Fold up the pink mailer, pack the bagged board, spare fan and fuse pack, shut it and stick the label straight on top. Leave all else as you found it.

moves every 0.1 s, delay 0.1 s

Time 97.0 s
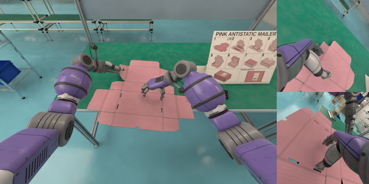C549 R522615347501600505404500526081t514502625i521597626m503600626r487597622e572581277 L472601389590542515537447424070t515496624i521411626m504411625r488410622e436576287 E500550

R542500493499529501500
R541500492500529500500
R543500492499529500500e518508469
R542500492499529500500
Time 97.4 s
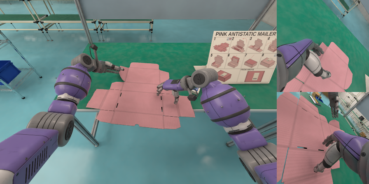C549 R539614344502600504423499564085t515497624i521597626m504597626r487597622e583584264 L471601389590542515537447424070t515496624i521411626m504411625r488410622e435576287 E500550

R542501493499529500500
R541503493500528500500
R537507493500526500500
R526512495499518499500
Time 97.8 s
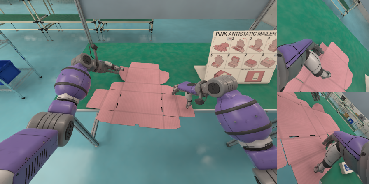C549 R556615341503600502454499589085t515497624i521597626m504597626r487597622e588586253 L471601388590542515537447424070t515496624i521411626m504411625r488410622e435576287 E500550

R514516498499510499500
R505519500
R501519500500501500500
R500516499
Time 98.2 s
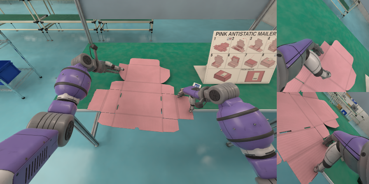C549 R561620340503600502467500594085t515497624i521597626m504596625r487597622e588588248 L471601389590542515537447424070t515496624i521411626m504411625r488410622e435576287 E500550

R500519498 L501499500500501500500
R500520497 L510488497505508501500
Rt500503501m499503501 L519473492512515502500
Rm499504501 L514465480516515502500
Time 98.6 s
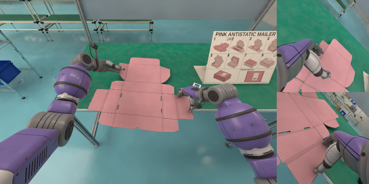C549 R561621341503600502467499594086t515495624i521597626m504594625r487597622e588589248 L474597387590542511532452419070t515496624i521411626m504411625r488410622e436576288 E500550

Rt501504501i501500499m499505501 L504465469517512502500
L495473459517509502500
Rt501504501m499505501 L494479454517509501500
Rm499506501 L493488452516509500500
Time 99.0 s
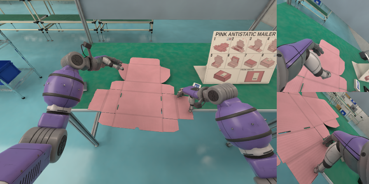C549 R561621341503600502467499594086t514495624i521597625m504595624r487597622e588589248 L475584373590543507519475405070t515496624i521411626m504411625r488410622e430583279 E500550

Rt501505501 L493494450515508500500
Rt502505501m499506502 L493500449513507500500
Ri500500501m500507502 L493506448511506500500
Rt502505501 L494513450510506500500
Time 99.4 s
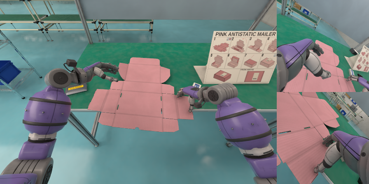C549 R561621341504600502467499594085t514496624i521597625m504595624r487597622e588588248 L472582352590542507510495401070t515496624i521411626m504411625r488410622e423592260 E500550

Rm499507502 L494520452509505501500
Rt502506501m499508502 L494525456509505501500
L494531458509505500500
L495535462507504500500
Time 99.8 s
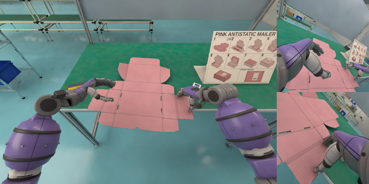C549 R561621341503600503467499594085t515496624i521597626m504595625r487597622e588589248 L469590332590543507503509400070t515496624i521411626m504411625r488410622e419596238 E500550

Rm499509501 L496538465504503500500
L498531476e509500470
L499523486
Rm499509501 L500518492
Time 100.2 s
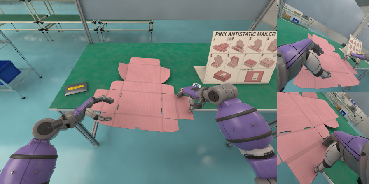C549 R562621341503600503467499594085t515496624i521597626m504596625r487597622e588589248 L467603319590542506500515401070t515496624i521411626m504411625r488410622e421597220 E500550

L500517493
Rt503506502m499510501 L500511496
hold
Rm499510500
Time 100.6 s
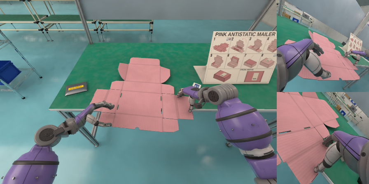C549 R562621341504600503467499594085t515497625i521597626m504596626r487597622e588589248 L467608316590542506500514401070t515496624i521411626m504411625r488410622e423597216 E500550

Rt502503501i500501500m499507500 L501499504
Rt501506501i500498500m500501500 L503482515
Rt501511501i499494501m500498500 L504463530499500500500
Rt501518501i499491501m500496500 L506455542496498500500
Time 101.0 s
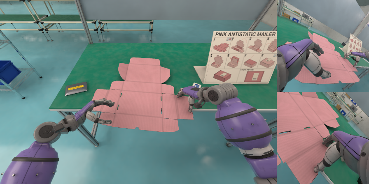C549 R562621341504600502467499594085t515496625i521597626m504595625r487597622e588589248 L467604319590542506500514401070t515496624i521411626m504411625r488410622e422597218 E500550

Rt501517501 L507458548493497500500e493499555
R501520497t501515502i500493501m500498501 L508464553490495499500
Rt501513502i500494501 L509469557489494499500
Rt501510502i500495501m500499501 L509478559488494500500
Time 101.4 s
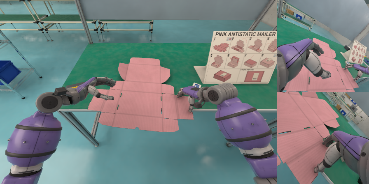C549 R561621341503600502467499594085t514496624i521596626m504595625r487597622e588589248 L470587339591542505504503400070t515496624i521411626m504411625r488410622e419596240 E500550

Rt501509501i500496500 L509486562487494500500
Ri500497500 L510495565486493499500
L510502562485492499500
Rt501509501m500500501 L507505541490494500500
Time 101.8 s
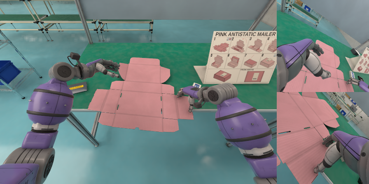C549 R561621341503600502467499594085t514495624i521596625m504594625r487597622e588589248 L473582364591542505512485402070t515496624i521411626m504411625r488410622e423589266 E500550

Rt501507501i500498501m500501501 L504503518
Rt501506501 L502503504
Ri500499500m500502501
R501501502500500500500t501505501
